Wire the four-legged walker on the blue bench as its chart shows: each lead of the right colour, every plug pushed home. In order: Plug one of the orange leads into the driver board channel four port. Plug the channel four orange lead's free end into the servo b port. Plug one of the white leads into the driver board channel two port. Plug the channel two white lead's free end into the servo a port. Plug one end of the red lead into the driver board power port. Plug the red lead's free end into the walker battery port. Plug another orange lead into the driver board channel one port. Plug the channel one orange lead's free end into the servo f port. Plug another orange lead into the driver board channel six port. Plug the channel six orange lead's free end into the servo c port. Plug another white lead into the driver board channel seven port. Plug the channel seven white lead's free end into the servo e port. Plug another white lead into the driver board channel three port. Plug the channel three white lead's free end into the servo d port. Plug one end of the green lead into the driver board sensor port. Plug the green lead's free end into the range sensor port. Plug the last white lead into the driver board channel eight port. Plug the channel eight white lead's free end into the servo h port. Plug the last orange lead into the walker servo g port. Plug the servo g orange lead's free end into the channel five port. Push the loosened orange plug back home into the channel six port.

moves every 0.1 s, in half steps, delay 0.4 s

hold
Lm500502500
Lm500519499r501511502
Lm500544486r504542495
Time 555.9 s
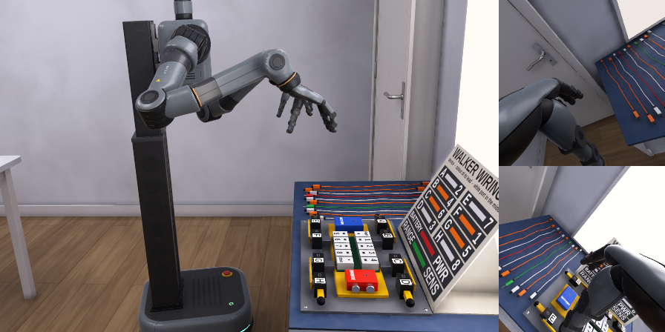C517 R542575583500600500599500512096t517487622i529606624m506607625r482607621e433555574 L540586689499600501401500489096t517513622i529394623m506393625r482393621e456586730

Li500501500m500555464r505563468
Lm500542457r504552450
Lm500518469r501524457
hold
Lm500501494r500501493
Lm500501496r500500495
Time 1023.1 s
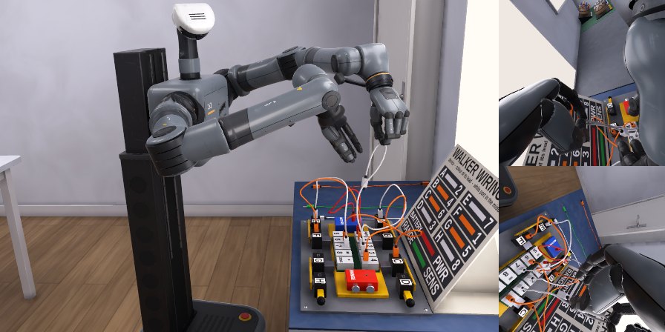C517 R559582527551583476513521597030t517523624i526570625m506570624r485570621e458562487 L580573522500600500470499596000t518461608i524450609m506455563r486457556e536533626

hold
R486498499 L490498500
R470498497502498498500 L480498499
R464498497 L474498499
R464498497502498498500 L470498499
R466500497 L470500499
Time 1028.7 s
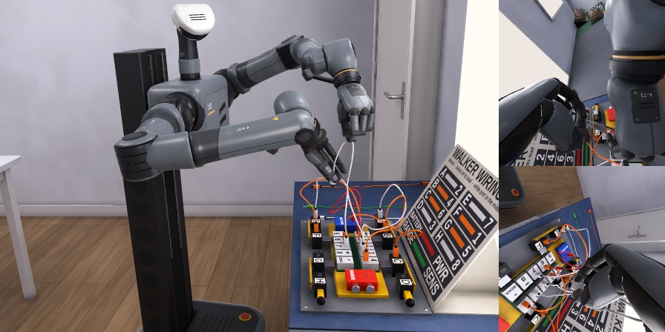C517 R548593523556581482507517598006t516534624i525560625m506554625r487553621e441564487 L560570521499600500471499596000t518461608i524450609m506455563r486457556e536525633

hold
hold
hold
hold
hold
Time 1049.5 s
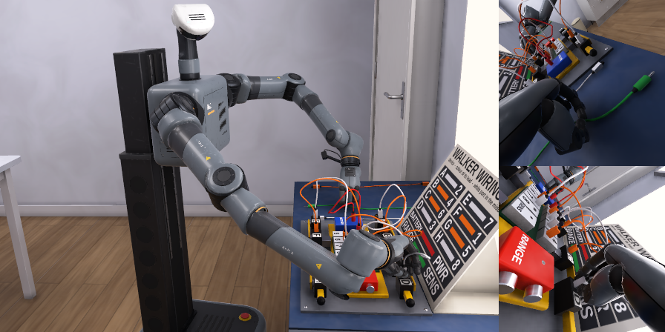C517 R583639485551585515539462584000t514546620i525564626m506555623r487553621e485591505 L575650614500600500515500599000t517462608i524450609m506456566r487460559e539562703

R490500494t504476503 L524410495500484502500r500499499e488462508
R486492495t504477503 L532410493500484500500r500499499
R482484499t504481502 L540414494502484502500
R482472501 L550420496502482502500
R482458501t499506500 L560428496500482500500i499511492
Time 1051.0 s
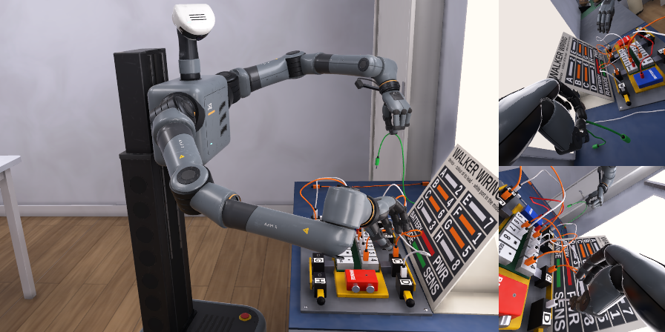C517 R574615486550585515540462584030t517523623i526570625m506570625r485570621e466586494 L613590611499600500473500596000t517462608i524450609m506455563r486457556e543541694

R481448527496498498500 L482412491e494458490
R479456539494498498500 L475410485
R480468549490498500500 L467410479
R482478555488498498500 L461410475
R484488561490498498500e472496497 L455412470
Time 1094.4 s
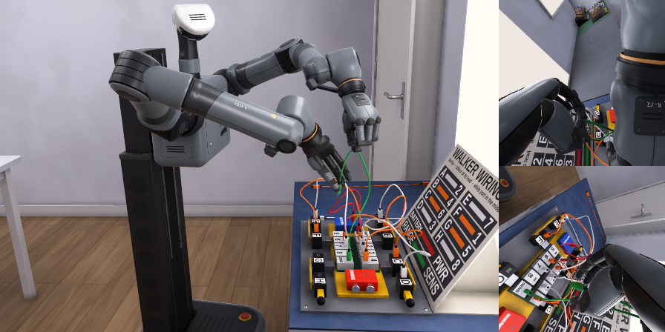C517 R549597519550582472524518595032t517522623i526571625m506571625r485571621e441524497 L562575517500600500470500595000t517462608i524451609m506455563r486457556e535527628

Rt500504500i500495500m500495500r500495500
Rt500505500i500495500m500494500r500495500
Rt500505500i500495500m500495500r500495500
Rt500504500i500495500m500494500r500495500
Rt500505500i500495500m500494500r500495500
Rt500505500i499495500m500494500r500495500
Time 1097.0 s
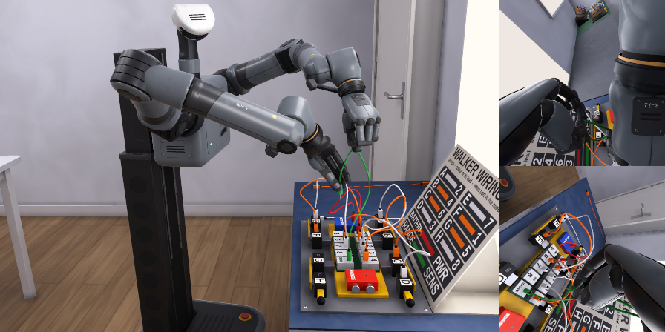C517 R550597519550582472524518595003t516536623i524553624m506558626r487550621e442524497 L562576517500600500470500595000t517462608i524451609m506455563r486457556e535527628

Rt500490500i501513501m500510499r499512500
Rm500506500r499509500
Rm500502500r499507500
Ri500502500
hold
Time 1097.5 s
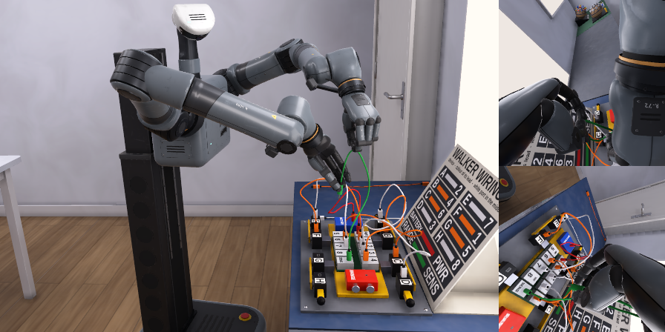C517 R550598519550582472524518595016t516531623i525560624m506565625r486558621e442524497 L562575517500600500470500595000t517462608i524451609m506455563r486457556e535527628

hold
hold
hold
R504502502
R506504502
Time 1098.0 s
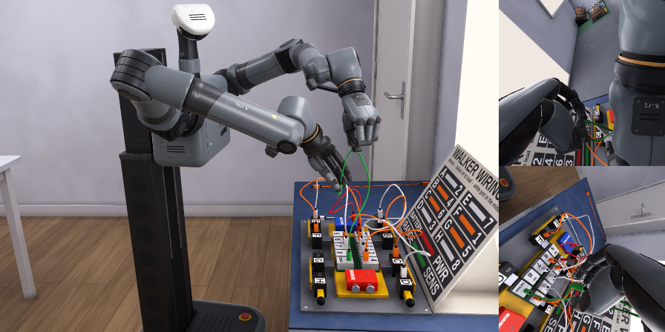C517 R550598519550582472524518595030t516524623i526570625m506571625r485570621e442524497 L562575517500600500470500595000t517462608i524451609m506455563r486457556e535527628

R508504500
R508502500
R508502500
R506504500
hold
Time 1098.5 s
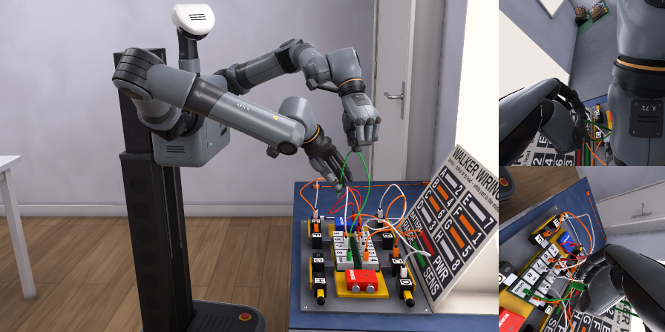C517 R551598519549582472524518595030t516524623i526570625m506571625r485571621e443523497 L562575517500600500470500595000t517462608i524451609m506455563r486457556e535527628

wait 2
Rt500505500i500496500m500494499r500495500
R496498502
Ri500496500m500495500r500495500
Rt500503500i500496500m500496500r500495500
Rt500503500i500496500m500496500r500495500
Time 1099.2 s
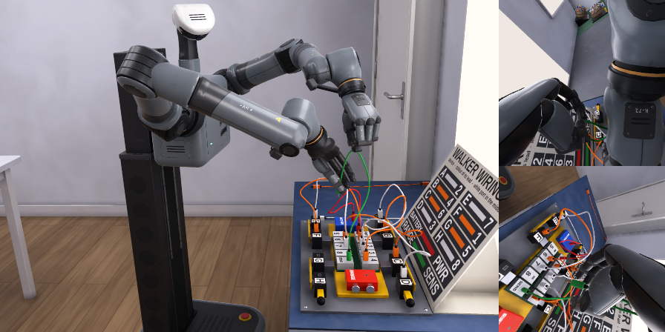C517 R552599519550582472524518595030t516524623i526570625m506571625r485571621e445522498 L562575517500600500470500595000t517462608i524451609m506455563r486457556e535527628

Rt500503500i500496500m500495500r500495500
Rt500503500i500495500m500495500r500494500
Rt500504500i500495500m500495500r500495500
Ri500495500m500495500r501494500
Rt500504500i500495500m500495500r501494500
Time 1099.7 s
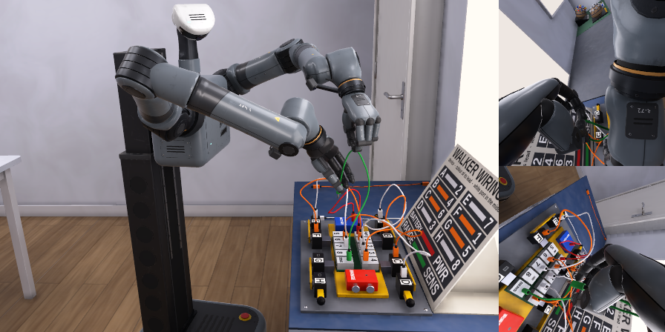C517 R552599519550582472524518595018t516529623i525564625m506563624r486563621e445522498 L562575517500600500470500595000t517462608i524451609m506455563r486457556e535527628

Rt500499500i500500499m500495500
Rt501505499i500496499m500499500
Rt503517494i499490496m500497498
Rt504528488i499484494m500495496
Rt504529487i499482492m500494496
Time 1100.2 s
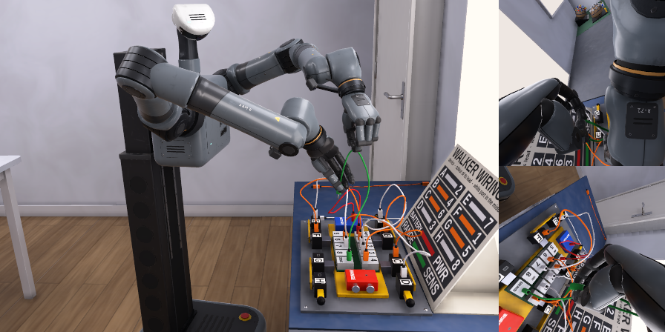C517 R552599519550582472524518595007t516533624i524558625m506555625r487554621e445522498 L562575517500600500470500595000t517462608i524451609m506455563r486457556e535527628

Ri498480491m500495497r500498500
Rt507524489i498479491m500496498
R500500500t506522489i499485493m500495498r500500499
Rt505521490i499488495m500493498r500501500
Rt502493504i500504502m500502502
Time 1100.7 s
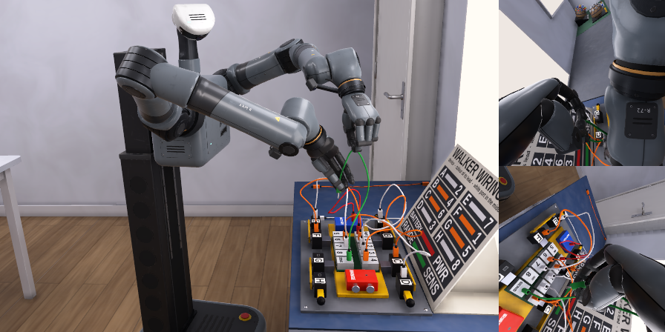C517 R552599519550582472524518595000t514539621i524558625m506550622r487552621e445522498 L562576517500600500470500595000t517462608i524451609m506455563r486457556e535527628

Rt502495504i500502502r500503500
Rt502487503i501511502m500510501r499511500
Rt501485501i501514501m500514500r499516501
Rt500485500i501515500m500514500r499512500
Rm500510500r499510500
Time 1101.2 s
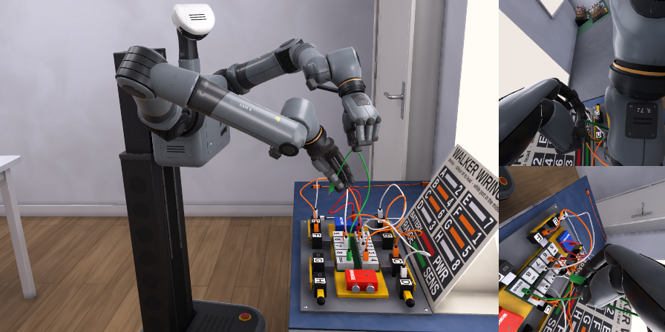C517 R552599519550582472524518595000t515545620i524551623m506552623r487551621e445522498 L562575517500600500470500595000t517462608i524451609m506455563r486457556e535527628

hold
Ri500502500
hold
hold
hold
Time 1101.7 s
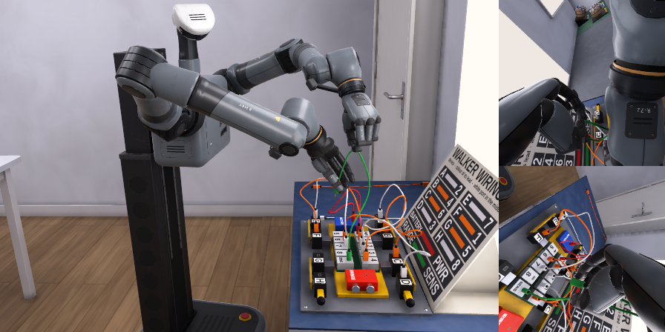C517 R552599519550582472524518595024t517526624i525567625m506567624r486566621e445522498 L562575517500600500470500595000t517462608i524451609m506455563r486457556e535527628

hold
hold
hold
hold
hold
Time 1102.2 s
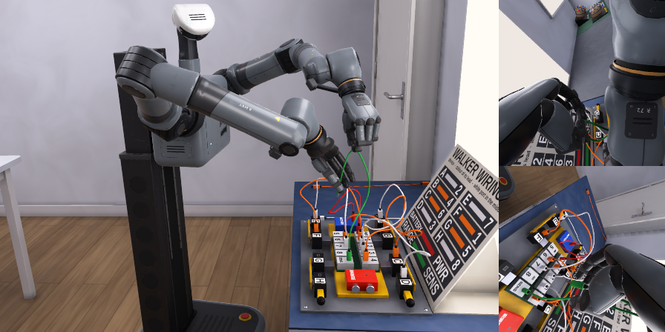C517 R552599519550582472524518595030t517523624i526570625m506571624r485571621e445522498 L562575517500600500470500595000t517462608i524451609m506455563r486457556e535527628

hold
R496500502t500505500i500496500m500497500r500496500
R494498502t500506500i499495500m500495500r501494500
Rt500506500i499494500m500495500
Rt500505500i499494500m500495500r501494500
Rt500504500i499494500m500495500r501494500
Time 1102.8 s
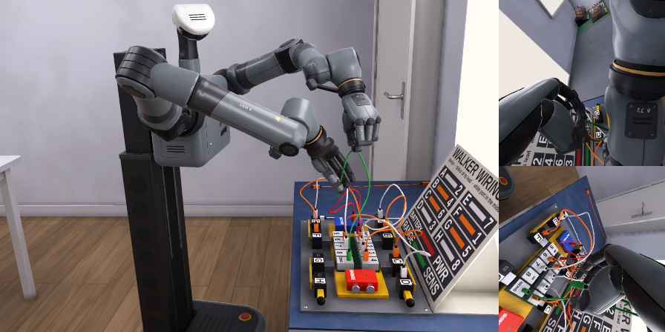C517 R552599519550582472524518595031t517523624i526571625m506571624r485571621e445522498 L562575517500600500470500595000t517462608i524451609m506455563r486457556e535527628

Rt500504500i499494500m500495500r501494500
Rt500505500i499494500m500495500r501494499
Rt500505500i499494500m500495500r501494499
Rt500501500i500497500m500495500r501494500
Ri500499499m500495500
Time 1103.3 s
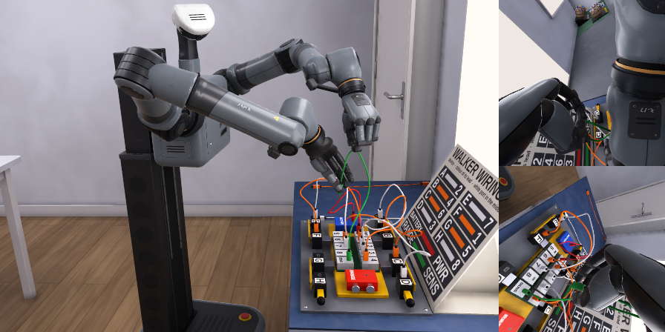C517 R551598519550582472524518595015t517531624i525562625m506563625r486562621e444523498 L562575517500600500470500595000t517462608i524451609m506455563r486457556e535527628

Rt501507498i499494498m500499499r500495500
Rt502521493i499488496m500497498
Rt503527490i499485495m500495497
Rt503524490
Rt504523491i499485494m500492496
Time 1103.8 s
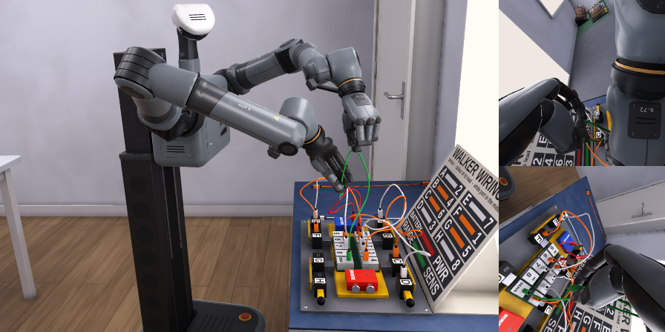C517 R551598519550582472524518595007t516533624i524557625m506557625r487553621e444523498 L562575517500600500470500595000t517462608i524451609m506455563r486457556e535527628

Rt504522491i499488495m500488495
Rm500488494
Rt505523490m500488494
Rt505524490
Rm500488494
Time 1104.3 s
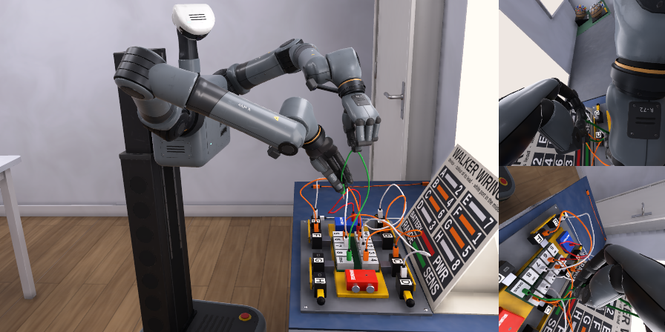C517 R551598519550582472524518595000t516539623i524552624m506559625r487550621e444523498 L562576517500600500470500595000t517462608i524451609m506455563r486457556e535527628

Rt505525489i499488494 Lt502490494i499509493m500500501r500500501
Ri499487494m500487494 Lt501497497i500500497m500501505r500501505
Rt505526488 Lt501505499i501490500m500500506r500503507
Lt500508500i501487500m500501508r500501506
Lt500509501i501488501m500501507r500500506
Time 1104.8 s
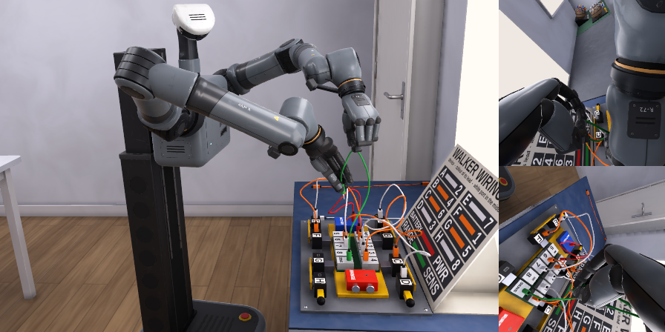C517 R551598519550582472524518595000t516539623i524552624m506559625r487550621e444523498 L562576517500600500470500595000t517462608i524451609m506455563r486457556e535527628

Rt505527487i499486493m500486493 Li501494501r500500504
Lt500502500
Rt505528487i499485493
Rm500485492 Li500501500
hold
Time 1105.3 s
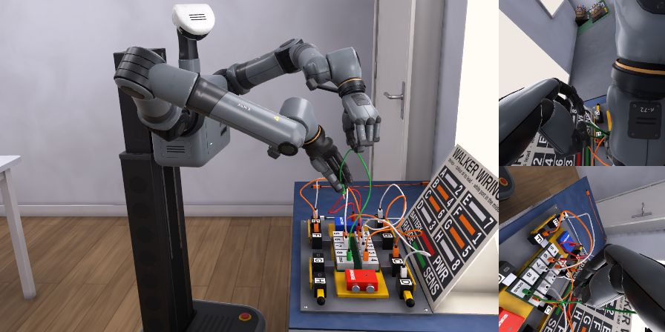C517 R551598519550582472524518595000t516539623i524552624m506559625r487550621e444523498 L562575517500600500470500595004t517468607i525439609m506456573r487459564e535527628

hold
hold
L502496512500496500500
L505492534500488502500
L508488554500478502500
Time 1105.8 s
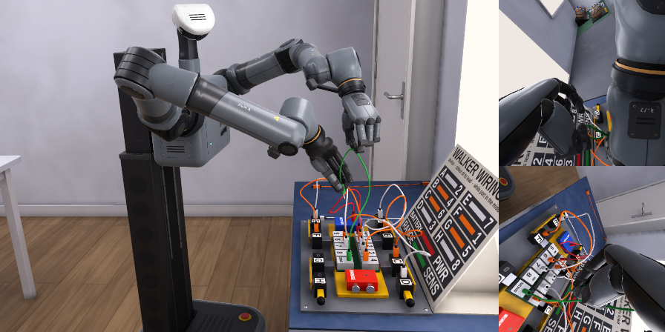C517 R551598519550582472524518595000t516539623i524552624m506559625r487550621e444523498 L562575517500600500470500595007t517470607i525438609m506457575r487460566e535527628

L511486570502470502500
L513486580502466504500e500452564
L513484584502466504500e494450566
L513486584504464504500
L513488586504464504500
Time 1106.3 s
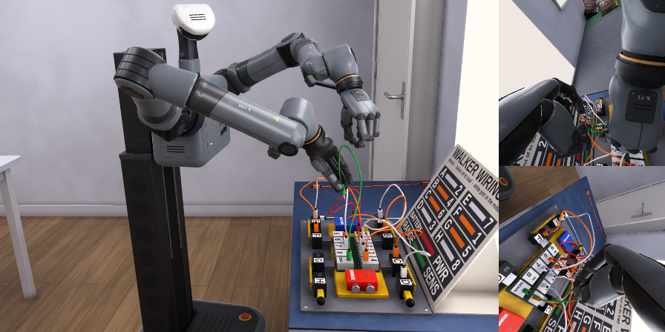C517 R551598519550582472524518595000t516539623i524552624m506559625r487550621e444523498 L564574526499600500458499591007t517470607i525438609m506457575r487460566e537523635

L515492587504464502500
L515496585504464502500e484470557
Ri499486494m500484491 L510498566504472504500
L505500530502486502500
hold
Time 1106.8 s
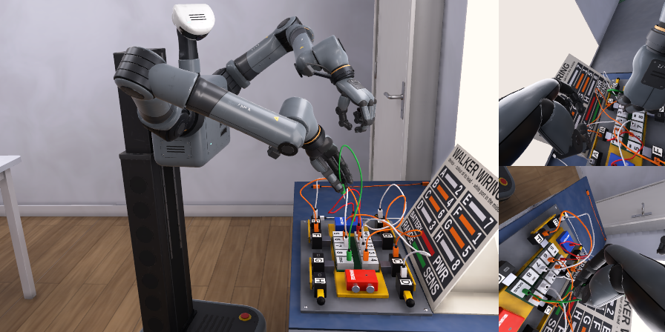C517 R551598519550582472524518595000t516539623i524552624m506559625r487550621e444523498 L567570549496600501430497572007t517470607i525438609m506457575r487460566e536512654

hold
hold
hold
R477502487506504500500 L503500520502484502500
R455506472514508501500 L505502538504470502500
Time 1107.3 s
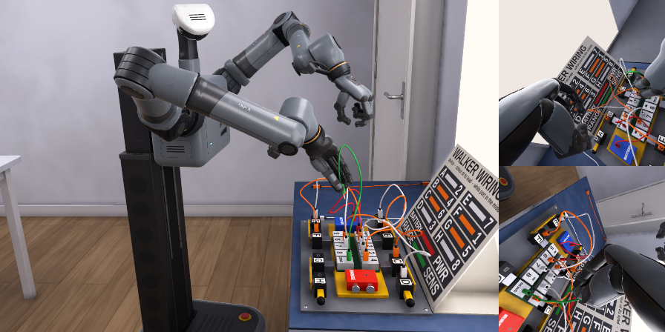C517 R551598519550582472524518595000t516539623i524551624m506559625r487550621e444523498 L569570560495600501419495559007t517470607i525438609m506457575r487460566e534507663

R449512468518508501500e426624457 L503502536502478500500
R451516466520508503500e433642467 L501502530
R458522456520512505500e445614486 L505506538502496500500
R484536445522514505500 L510510560502484502500
R508550434524514503500 L515518577502470504500e488494544
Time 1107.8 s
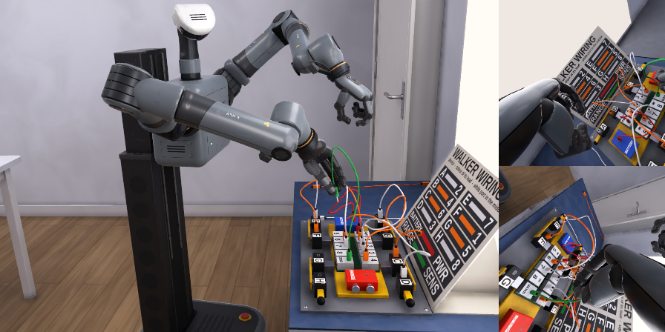C517 R545599516549584476527511596000t516539623i524551624m506559625r487550621e437530494 L570570565493600502412493547007t517470607i525438609m506457575r487460566e533506664

R531554429522512503500e532546491 L517536583502464504500e490498542
R545556432518510501500e550564490 L513554578502466502500e495506536
R554560444516510501500t505527487i499487494m500483491 L510576562502472502500e507514522
R554562456512508502500 L508592546502478502500e516522505
R553558472506504500500 L505600526502486502500e526528491
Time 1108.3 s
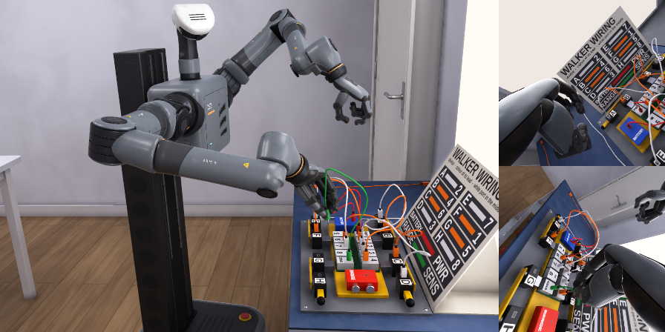C517 R540609502544589490538492592000t516539623i524551624m506559625r487550621e427556489 L572574581492600502406492532007t517470607i525438609m506457575r487460566e531505674

R548552486502502500500 L502606512502494502500e531536479
R538540495 L500606502e533540473
R526528499 L498606498500498500500e535546471
R512514500 L498606496e535552469
L498606494e533556469
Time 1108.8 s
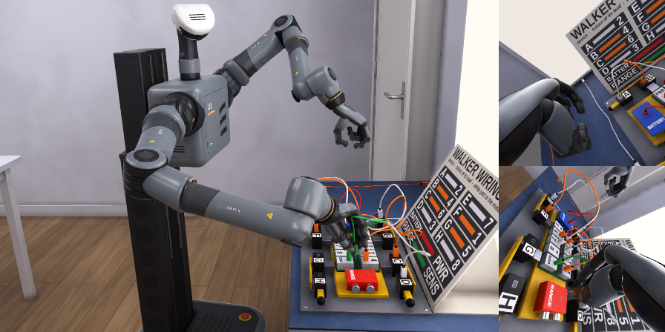C517 R555625490542591498543482588000t516539623i524551624m506559625r487550621e442575488 L574597594490599501401490511007t517470607i525438609m506457575r487460566e534510678

L498604494e531560469
L500600494e529566471
L500590496e523562475
Rm500483490 L500576496e515550477
L500558496
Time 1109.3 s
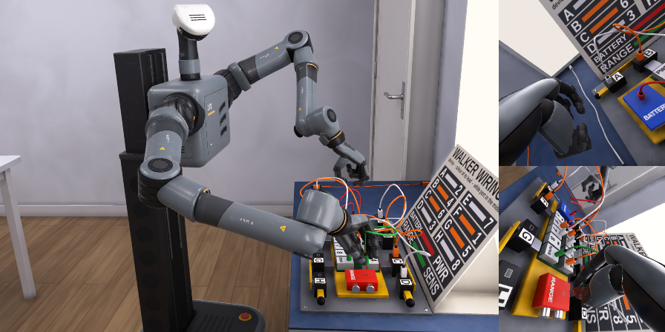C517 R560631490543590498543482588000t516539623i524551624m506559625r487550621e449580489 L574627593490599502401490510007t517470607i525438609m506457575r487460566e543523670

L498542498
L498520500
L500504500498500500500
hold
hold
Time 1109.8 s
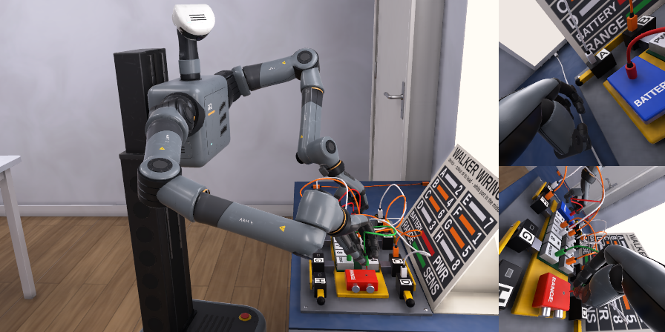C517 R560631490543590498543482588000t517539623i524551624m506558624r487550621e449580489 L574648592490599502401490510007t517470607i525438609m506457575r487460566e548538662

R502504498506502506500
R504510496510502512500
R504512496506500510500
R502512498504500506500
R500506500
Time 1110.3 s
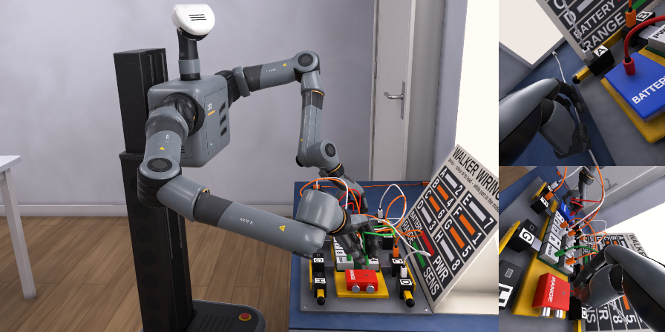C517 R560631490543590498543482588000t517539623i524551624m506558624r487550621e449580489 L574650591490599501401490510007t517470607i525438609m506457575r487460566e549540662

R498506500
R498506500
R500506500
hold
hold
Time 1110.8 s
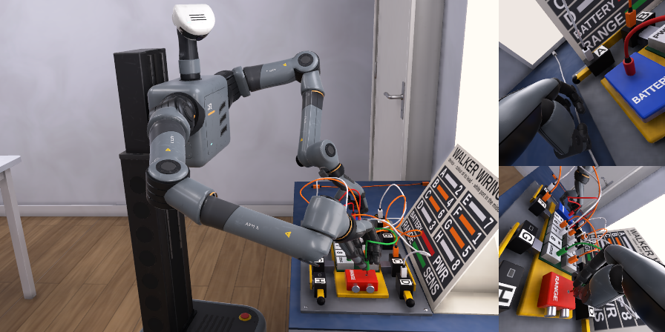C517 R561633489536593503545480587000t517539623i524551624m506558624r487550621e453582490 L574650591490599501401490510007t517470607i525438609m506457575r487460566e549540662

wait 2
R500502502
R500504502t504527488i499488495m500482490
R500506500
R500506500
R502508500
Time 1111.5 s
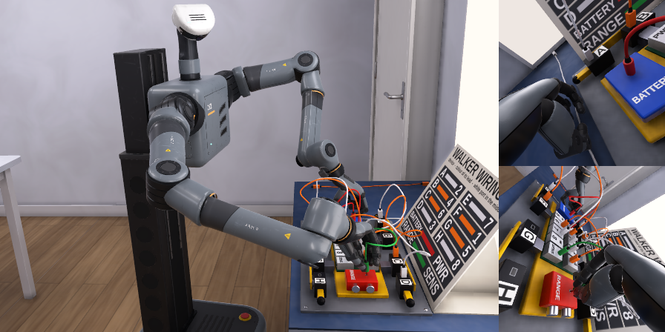C517 R560634489536593503545480587000t517539623i524551624m506558624r487550621e453582490 L574650591490599501401490510007t517470607i525438609m506457575r487460566e549540662

R500500500
R500500500
hold
hold
hold
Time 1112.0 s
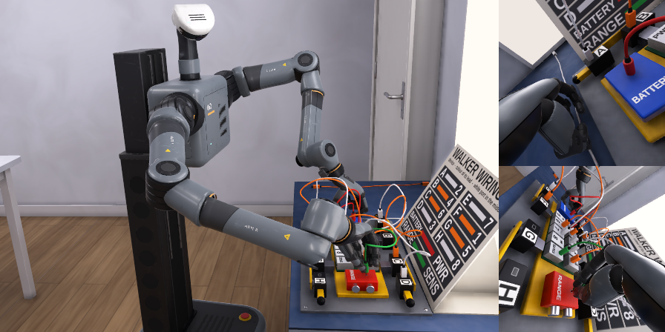C517 R560635489536593503545480587000t517539623i524551624m506558624r487550621e453582490 L574650591490599501401490510007t517470607i525438609m506457575r487460566e549540662

hold
hold
R502504502
R502508502
R500510500
R500512500
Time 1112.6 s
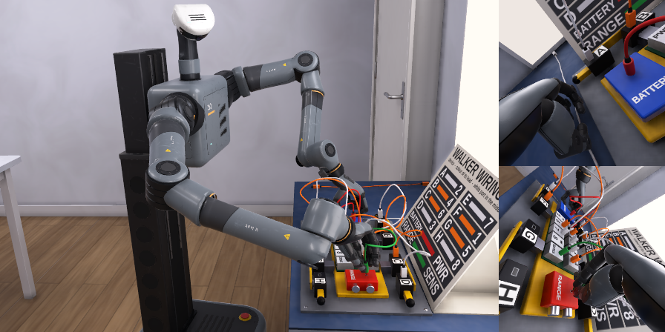C517 R560635489536593503545480587000t517539623i524551624m506558624r487550621e453582490 L574650591490599501401490510007t517470607i525438609m506457575r487460566e549540662

hold
R502512500
R502514500
R500514500
hold
